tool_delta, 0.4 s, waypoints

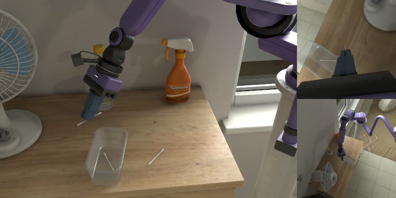R -159 514 666, -43 84 -33, -61 0 79, 1. Camera 624, 0 57 82, 100 0 0

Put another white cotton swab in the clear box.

R505457505527500458499
